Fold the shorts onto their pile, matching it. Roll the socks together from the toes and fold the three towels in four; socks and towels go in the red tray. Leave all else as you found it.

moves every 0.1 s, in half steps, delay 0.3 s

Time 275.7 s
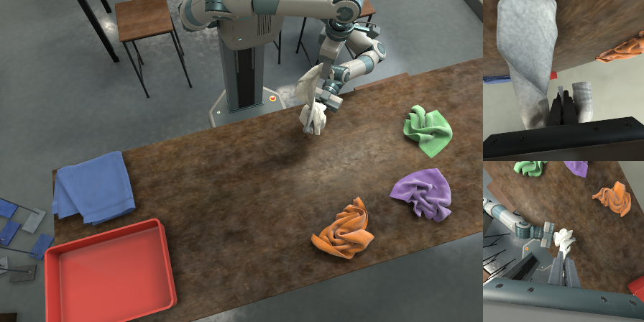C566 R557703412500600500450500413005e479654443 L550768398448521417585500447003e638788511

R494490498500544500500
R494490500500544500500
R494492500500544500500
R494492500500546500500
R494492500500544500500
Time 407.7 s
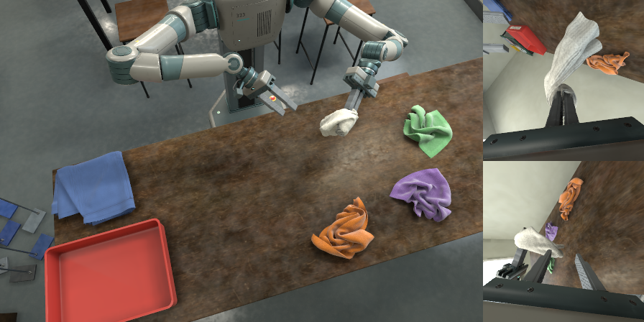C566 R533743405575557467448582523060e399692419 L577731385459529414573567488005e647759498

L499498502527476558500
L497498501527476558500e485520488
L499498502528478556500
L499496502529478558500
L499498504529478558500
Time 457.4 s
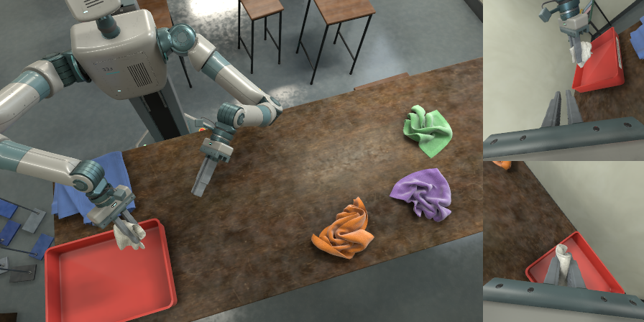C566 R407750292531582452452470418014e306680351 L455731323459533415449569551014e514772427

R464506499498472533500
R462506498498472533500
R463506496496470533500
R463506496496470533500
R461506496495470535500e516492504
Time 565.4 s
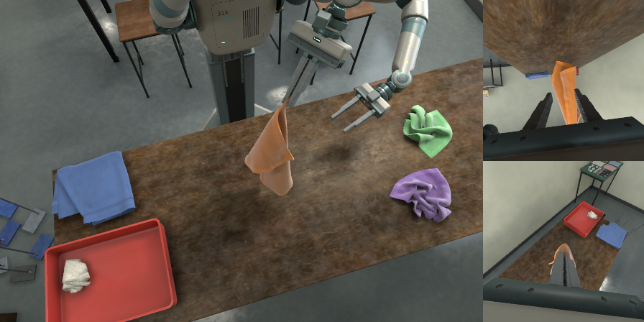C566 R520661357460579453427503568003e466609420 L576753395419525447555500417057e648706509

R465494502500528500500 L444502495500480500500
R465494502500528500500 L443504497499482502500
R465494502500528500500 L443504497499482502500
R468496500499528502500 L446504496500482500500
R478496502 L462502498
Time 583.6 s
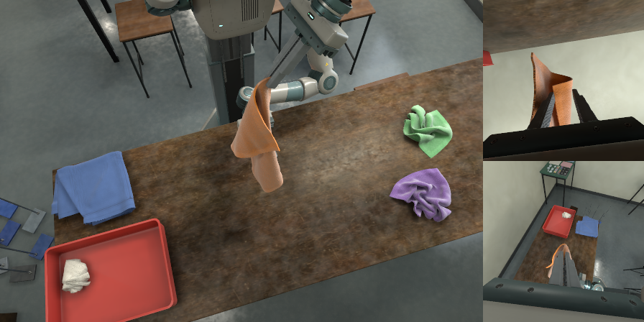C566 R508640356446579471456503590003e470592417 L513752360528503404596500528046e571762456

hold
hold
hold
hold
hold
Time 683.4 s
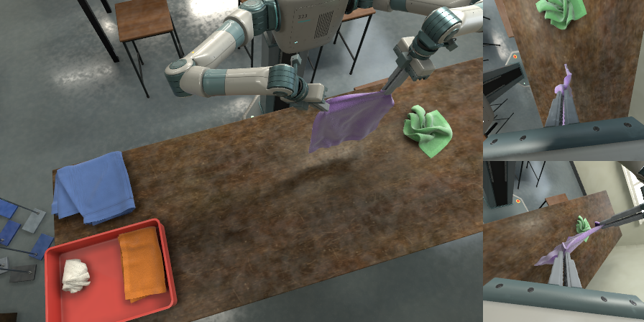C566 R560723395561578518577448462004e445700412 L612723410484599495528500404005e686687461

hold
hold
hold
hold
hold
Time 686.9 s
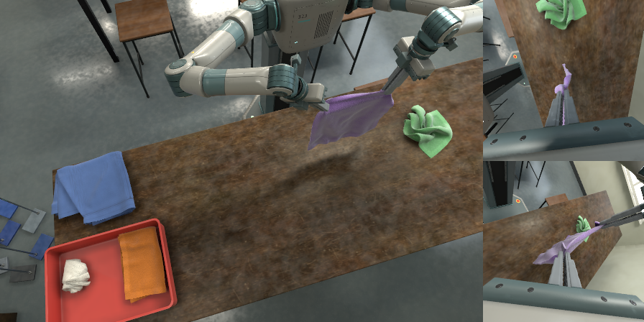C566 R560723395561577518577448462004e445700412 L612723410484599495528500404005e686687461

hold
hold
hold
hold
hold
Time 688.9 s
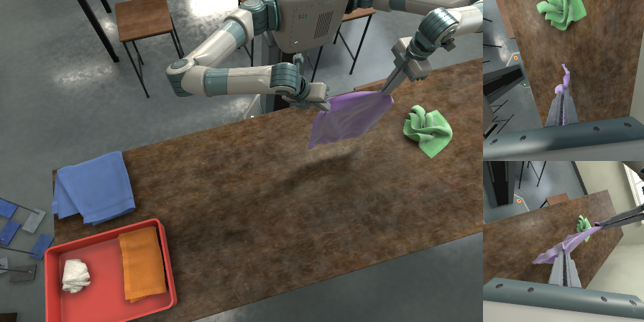C566 R561723395559578518578449463004e446699411 L611723410486599496528500404005e684686460

hold
hold
hold
hold
hold
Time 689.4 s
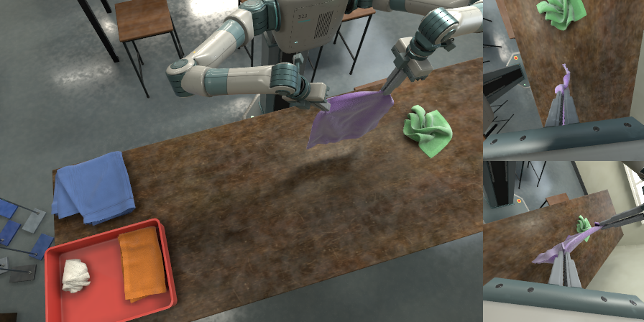C566 R561723395559578518578449463004e446699411 L611723410486599496528500404005e684686460

hold
hold
hold
hold
hold
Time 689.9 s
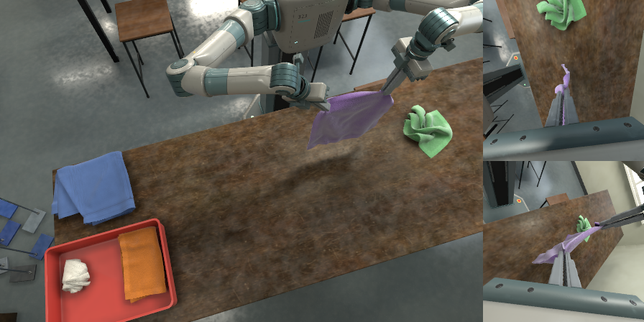C566 R561723395559578518578449463004e446699411 L611723410486599496528500404005e684686460

hold
hold
hold
hold
R498504499 L506504502
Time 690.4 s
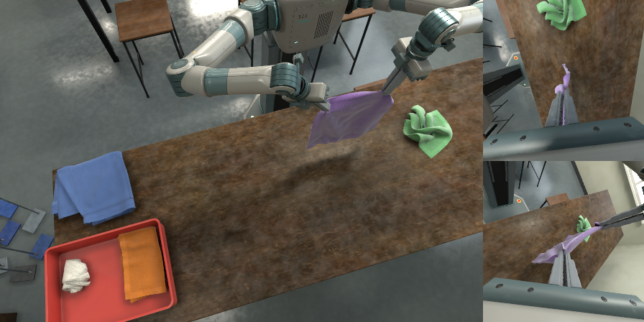C566 R561723395559578518578449463004e446699411 L611723410486599496528500404005e684686460

R499526497 L504526500
R501554498 L504552500
R501572496 L503572497
R502578494 L503578497
R501578496e493534497 L503580497e514542497
R503576497 L503576497
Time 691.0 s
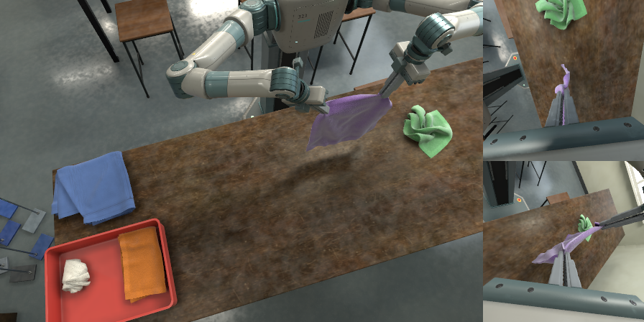C566 R561729395559579518578450463004e445701411 L611728409486599496528500404005e685688460

R504566491 L505566491
R505554482 L508552484
R507544475 L509544476
R508542473 L510540474
R508540473 L510540474
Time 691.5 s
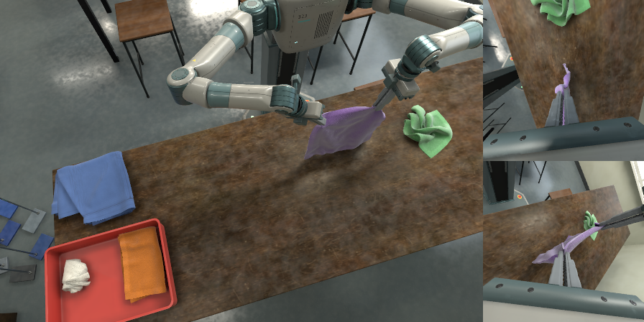C566 R562745393559579518578450463004e444709410 L611745407487599496528500404005e687697459

R508540473 L509540476
R510540469 L511540472
R510540463 L513540466
R511540461 L514540463
R511540459e522516487 L515540461
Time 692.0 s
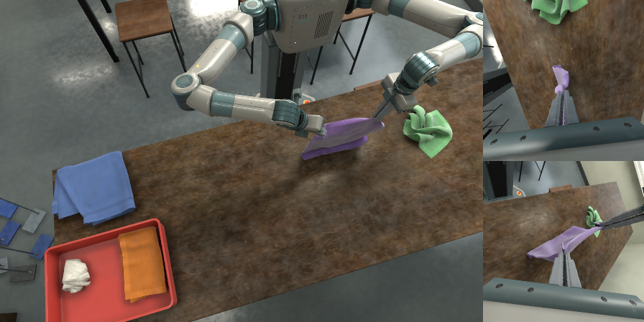C566 R564754387559579518578450463004e446714408 L613754401486599496528500404005e687703457

R511540459 L514540463
R513540462 L515538461
R513540462 L514538463
R511540459 L515540461
R514540454 L517540457
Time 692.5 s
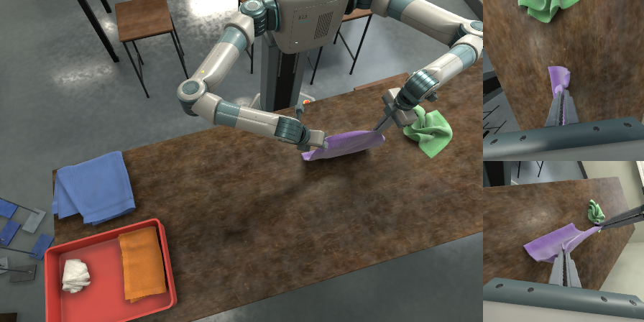C566 R566763378559578518578450463004e450718406 L616763393486599496528500404005e686709454

R515542450 L516542453e481522482
R514542447 L518542449e474518477
R514544447 L518542449
R514544447 L518542449
R516542448 L518542449
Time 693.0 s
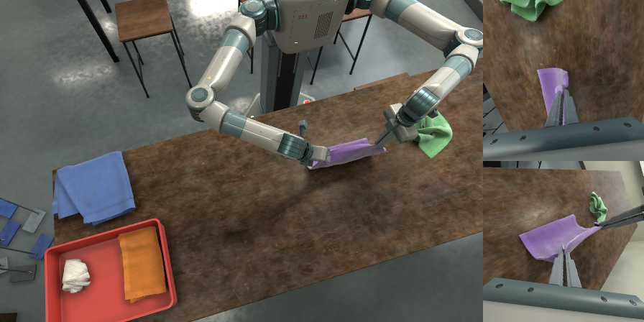C566 R569772368559579518578450463004e457722403 L619772383486599497528501404005e683714451

R516542448 L520542448
R515540450 L519540451
R509528467 L513528466
R504514484
hold
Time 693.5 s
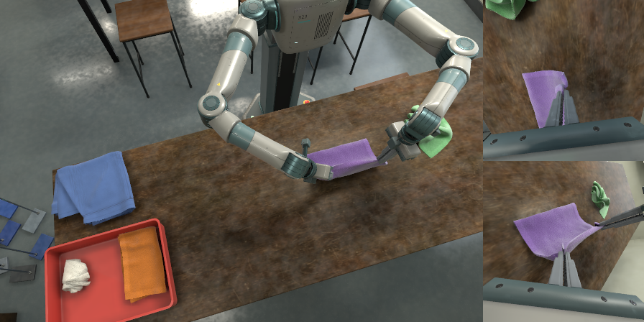C566 R573781356559578518578450463004e466728399 L622781371486599497528501404005e677718446

hold
hold
L504500501
hold
R496498509496500500500 L500500511496500499500
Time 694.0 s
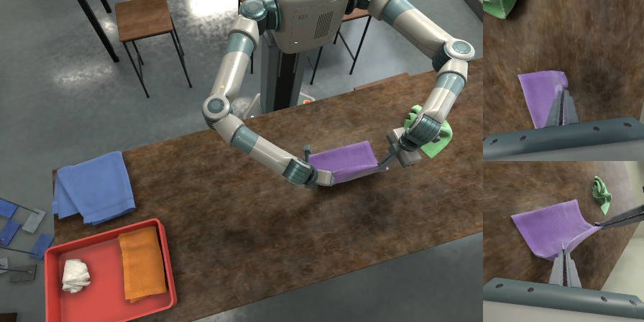C566 R573784353559579517578450463004e469730398 L623784368487599496528500404005e675720445

R493498523494500500500 L497498525493500497500
R491496535489500500500 L495496536489500496500
R491496539489500500500e468490511 L493496540486500497500
R491500539489498502500 L493500540486500497500
R490506537489498502500 L494508538484500496500
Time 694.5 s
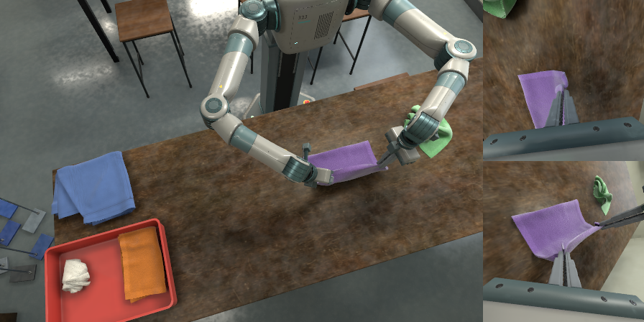C566 R573784355559579516578449464004e467730399 L623784369488599493528497404005e676720446

R490512537489498502500 L495514536485500494500
R491512535489498502500 L495514536484500496500
R492512538489498502500 L494512538484500496500
R492512538488498504500 L494512538484500496500
R491514535488498504500 L496516537485500494500
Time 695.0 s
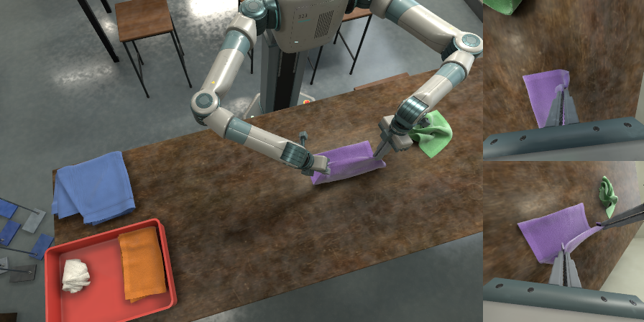C566 R571785363559580509578446469004e459728402 L621785378491598482527485405005e684720452

R492520531488498504500 L496520533485500494500
R493524529489498502500 L497524531485500494500
R493526529489498502500 L496526528484498496500
R493524529490498505500 L496526528484498496500
R494524528490498505500 L497524529484500496500
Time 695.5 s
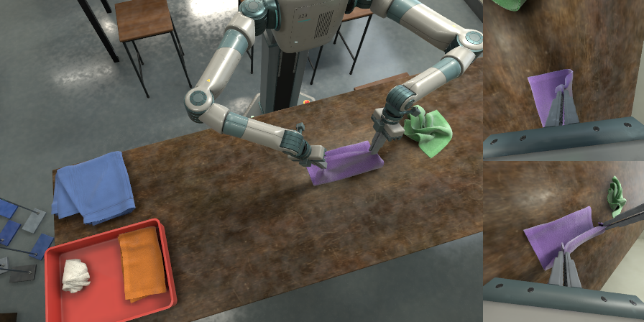C566 R569789371557582502580445475004e454727404 L619789385494595471527473407005e690722457

R494528526490498505500 L497528529485500494500
R493534523490498505500 L496534526485500494500
R493538523490498505500e497508501 L496538522485500494500
R494540521489498506500 L498540521484500496500
R496530516490498505500 L500530517486500497500
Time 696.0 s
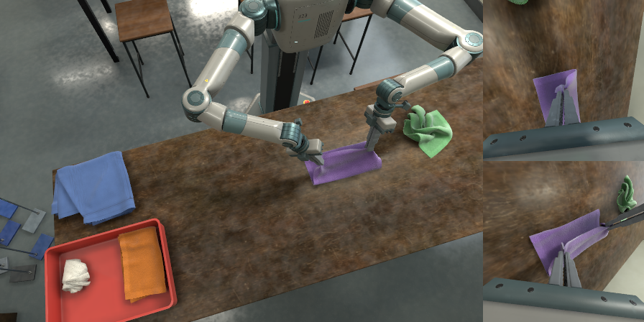C566 R568795377555583496581445480004e451729406 L618795391497591460526462411005e693727460

hold
hold
hold
R496504511 L500504511
R494508521 L497508518e498500499
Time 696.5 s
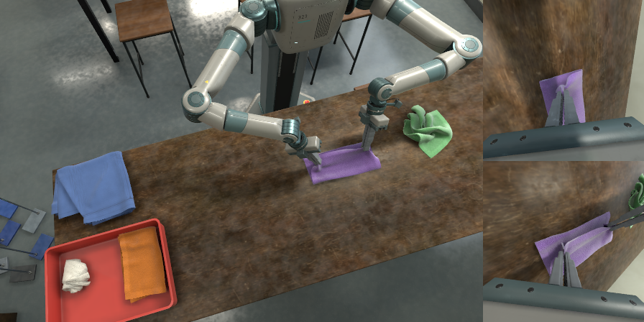C566 R567801380553584491583446484004e450731406 L617801394499587452525453415005e694733462

R491510529 L496512526
R491508529499500502513 L496510526501500498510
R489504522 L498506523501500498509
R487498512499500502518 L498502516501500498511
R487494506 L498498512
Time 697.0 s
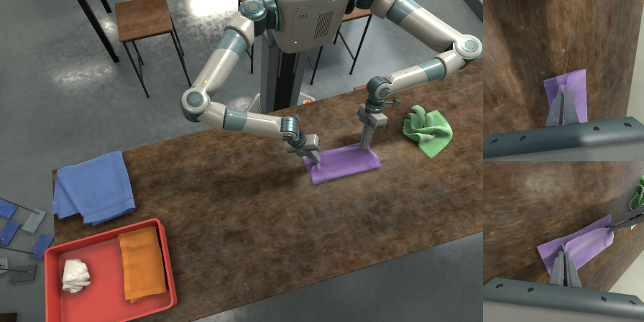C566 R567802383553584491583446484004e449731407 L616802397499587451525453415005e694733462

R488494504500498500511 L496496511500500500512
R488494504 L496494511
R490494505 L498496512
R492494503 L499496508
R497496503
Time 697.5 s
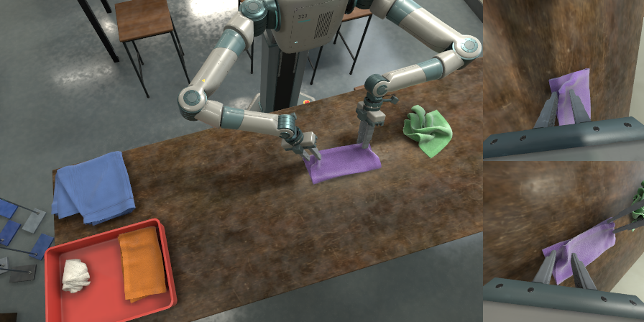C566 R564802385553584491583446484038e446731408 L616803400500588452525453415030e695734462

hold
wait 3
R503498503 L503500503
L506500502
hold
hold
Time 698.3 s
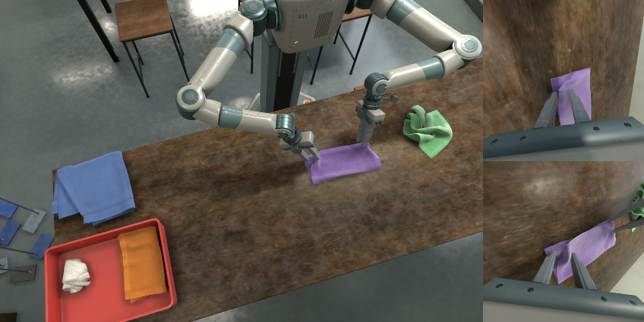C566 R562802385553584492583446485038e445731409 L615802401500588452525453415030e695734463

hold
R496478500 L500478506
R493460502500500500504 L503460510
R489444500 L505444510
R494446500499500502503 L508444512500500500503
R512456496501492509500 L528446515507498498500
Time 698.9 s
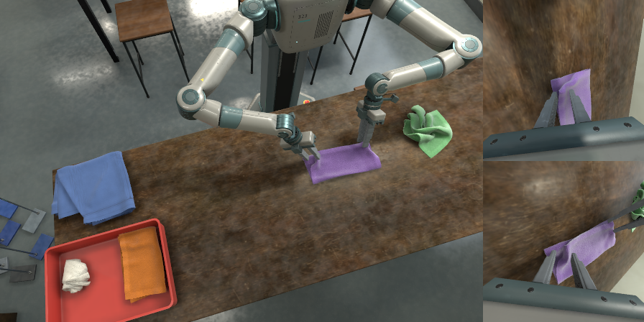C566 R562801385553584492583447485038e445730409 L616802401500588452525453415030e695734463

R534470496504484519503 L555448519516496498503
R551478496504478523500 L572450524523496496500
R557482496503476525503e606460449 L579452524525496497503e531446542
R555480496503476527500e610460454 L575452527525496497500e528450539
R551478496503476527504e612462460 L575450527525496497500e522454536
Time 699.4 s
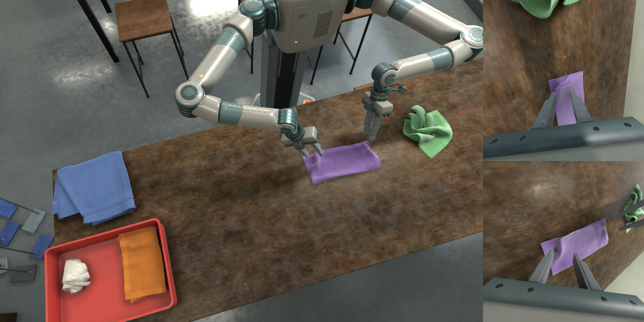C566 R563791384549587494586450488048e448724407 L620790404501589455525456414035e699725466

R549480495503476527500 L573448526525496497500
R549484495501478524500 L573450526523496496504
R546494496498480523500 L577458523521498495500
R543508499495484519503 L578466519521498495500
R540518502493486519500 L581470518519500496500
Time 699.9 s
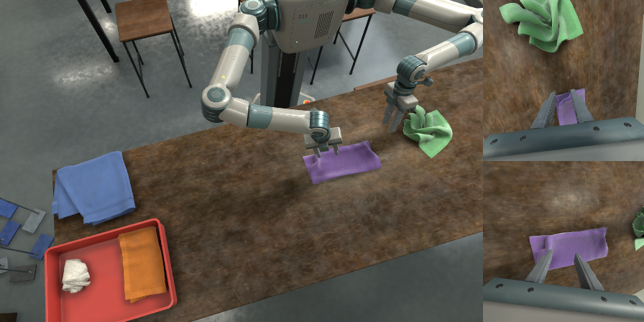C566 R575787383531595505595469504055e472716397 L638779409504596473527473407038e705714476

R538522502493488519500 L579470518519500496503
R536522501493486519500 L581470518519498496500
R538522502491486518503 L578470519519498496500e509484521
R537522499491486518500 L579470518519498496500e509486521
R536520501492488516500 L573472517516500498500e505486515
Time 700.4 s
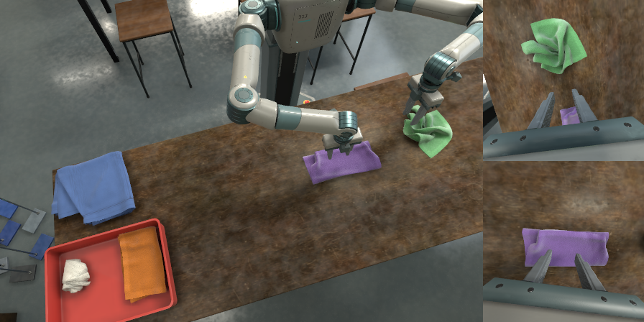C566 R586789382514599505597485517058e493713394 L656771413506599489527487405045e709710483

R523514500496492511500 L551480513511500498500
hold
hold
hold
hold
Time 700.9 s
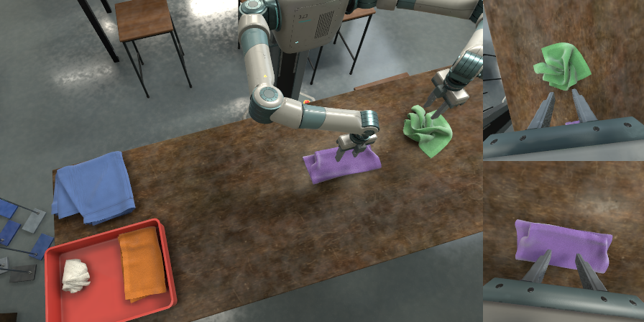C566 R594794382500600500596500527061e510713394 L673766417507600502528500404045e711707488

hold
hold
R497516503500502500500
R494536504500504500500
R494552504500504500500
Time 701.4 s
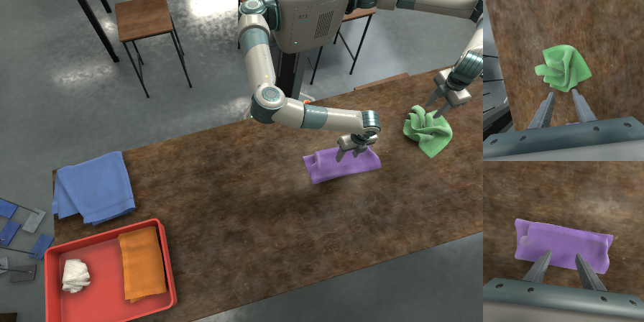C566 R594794382500600500596500528061e511713394 L674765417508600503528500404045e711707488

R494552504500504500500
R497542503498504499500
R497530503
R497522503
R497518503
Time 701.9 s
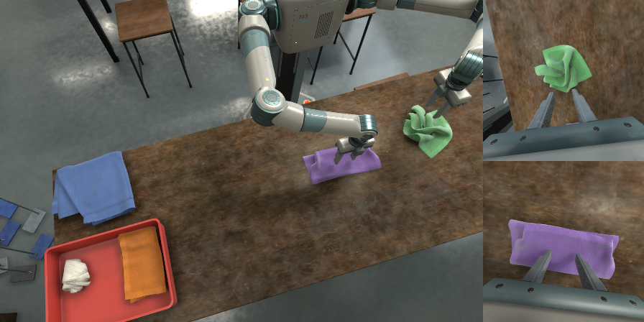C566 R594802382500600500597500526061e511717394 L674765417508600503528500404045e711707488

R497518501
R497518501
R497514501
hold
hold
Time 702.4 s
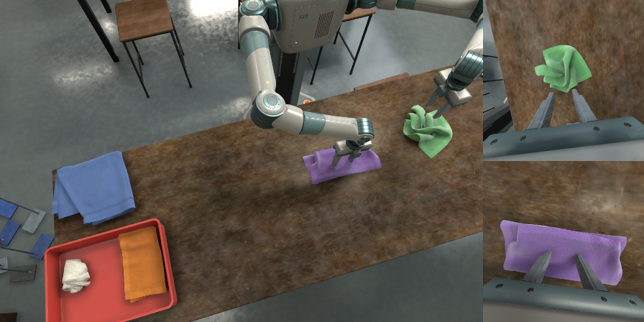C566 R594808382500600500597500524061e511721394 L674765417508600503528500404045e711707488

hold
R497508501502500501490 L498498499
hold
hold
hold
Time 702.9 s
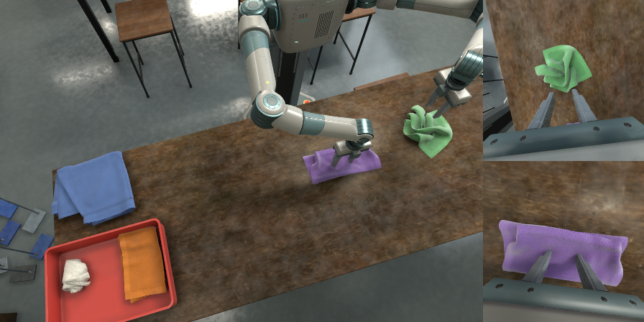C566 R594809382500600499597500524061e511721394 L674765417508600503528500404045e711707488

R497508501500500500490
hold
R497506503500500500497
Re506502500
R497506503500500500490
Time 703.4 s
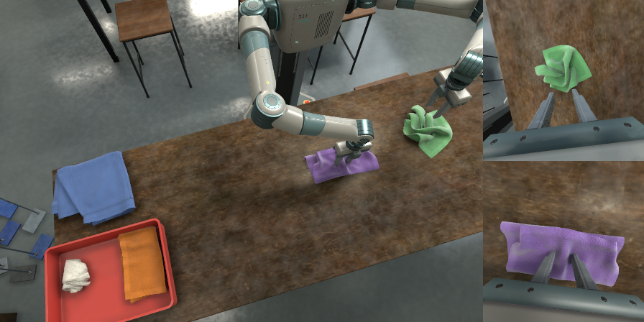C566 R594809382500600500597500524042e512722394 L674765417508600503528500404045e711707488

hold
hold
hold
R495506502500500500490
hold
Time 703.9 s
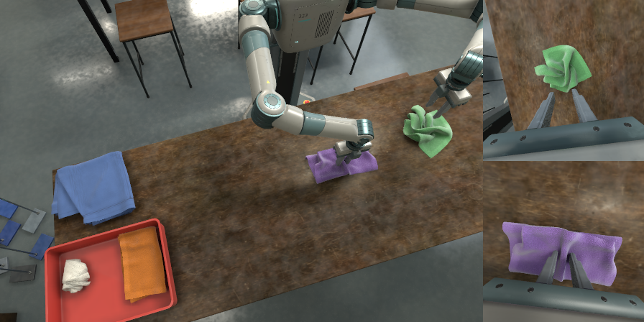C566 R594808382500600500597500524030e512721394 L674765417508600503528500404045e711707488

hold
hold
R497506503500500500490
hold
hold
hold
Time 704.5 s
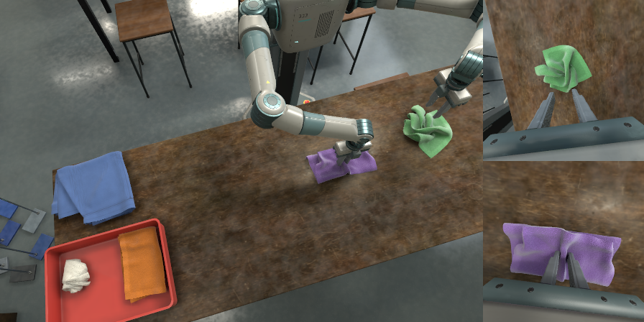C566 R594808382500600500597500524021e511721394 L674765417508600503528500404045e711707488

R497504503502500501493
R497504503502500501493
R497504503500500500494
R497504503500500500494
R497504503500500500494
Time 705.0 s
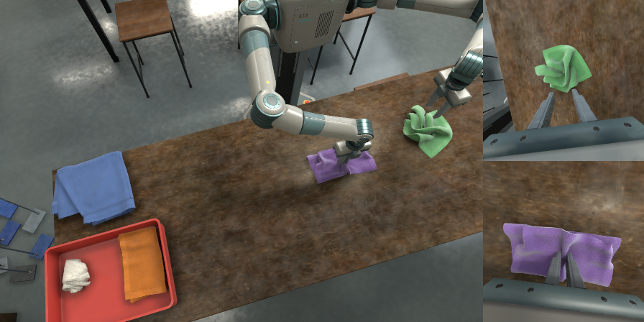C566 R594808382500600500597500524013e511721394 L674765417508600503528500404045e711707488

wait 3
R497488501
R497472501
R497458501
R497452503
R497450503
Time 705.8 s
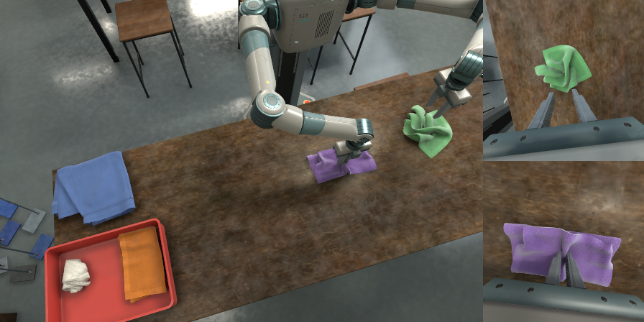C566 R594808382500600500597500524011e511720394 L674765417508600503528500404045e711707488

R497450503
R497450501
R497450501
R497452501
R497452503
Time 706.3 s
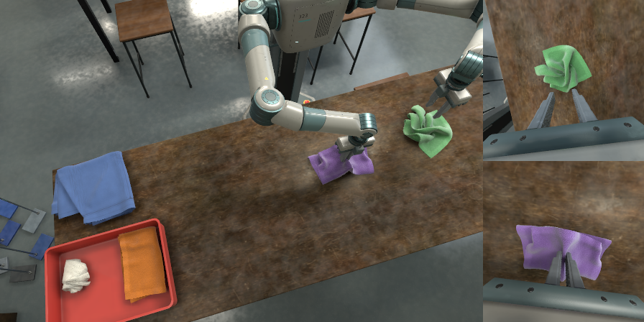C566 R594798383500600500597500524011e510715394 L674765417508600503528500404045e711707488

R496448500500502500500
R497444501500506500500e502466505
R496444500500508500500
R496442500500508500500
R495444502500508500500
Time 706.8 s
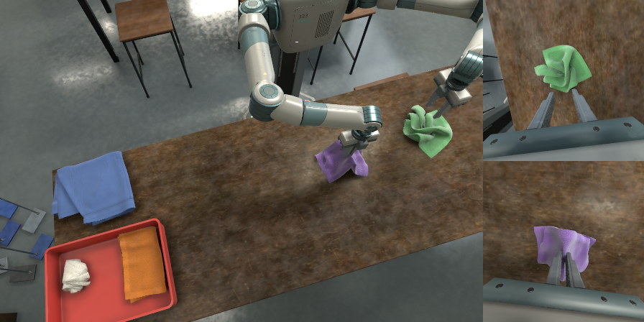C566 R594787382500600500597500524011e509709394 L674765417508600503528500404045e711707488

R495442502500508500500
R495444502500510500500
R494442500500512500500
R479446494500520500500
R461448485500530500500
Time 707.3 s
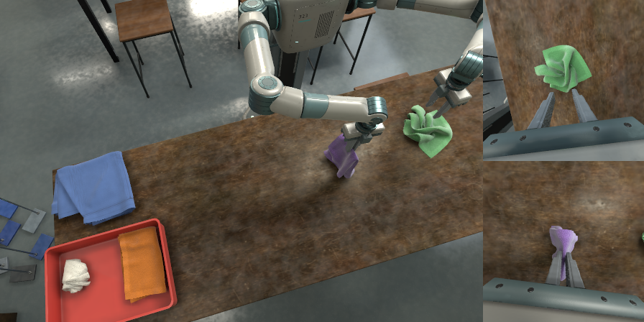C566 R593775382500600500598500518011e509701396 L674765417508600503528500404045e711707488

R450448479500538500500
R447448477502542501500
R447448477502542501500
R446450479500542500500e464470510
R446448479500540500500
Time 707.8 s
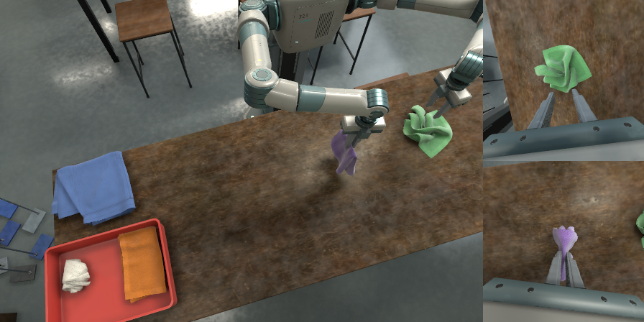C566 R589764380500600500600500504011e504695397 L674765417508600503528500404045e711707488

R446448479499540502500
R446448479500540500500
R450452479500538500500
R465466486500526500500
R482484495500514500500
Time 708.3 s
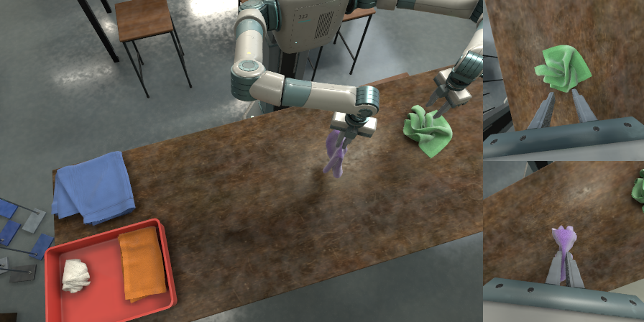C566 R576752374500600500595500469011e495688399 L674765417508600503528500404045e711707488

hold
hold
hold
R497498501
hold
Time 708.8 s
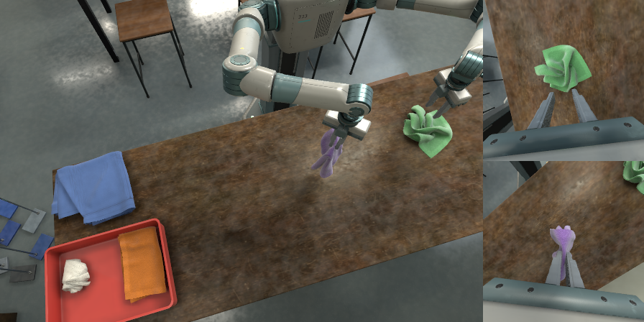C566 R570745371500600500588500452011e490684401 L674765417508600503528500404045e711707488

hold
hold
hold
hold
hold
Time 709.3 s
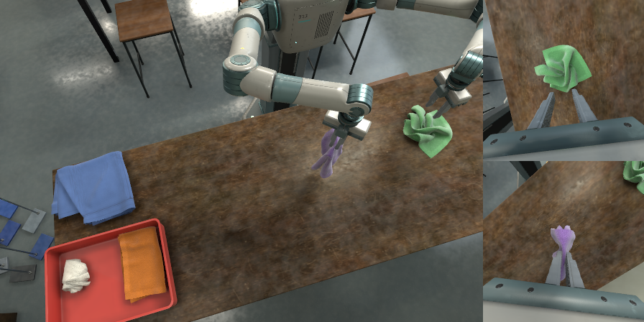C566 R570745371500600500588500452011e490684401 L674765417508600503528500404045e711707488

hold
hold
hold
hold
hold
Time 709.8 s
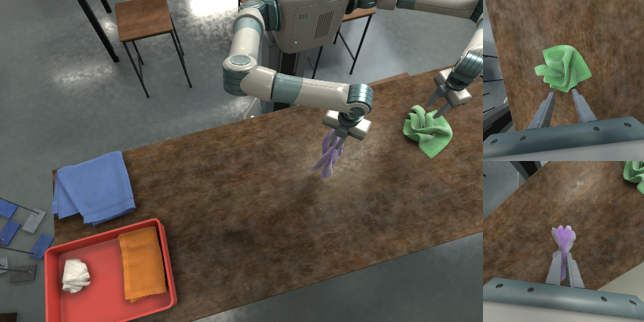C566 R570745371500600500588500452011e490684401 L674765417508600503528500404045e711707488

hold
hold
hold
hold
hold
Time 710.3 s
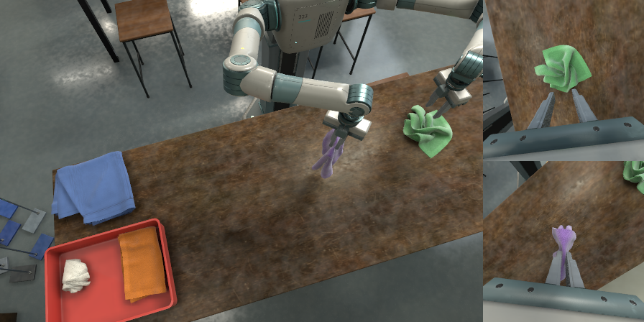C566 R570745371500600500588500452011e490684401 L674765417508600503528500404045e711707488

hold
hold
hold
hold
B500499500
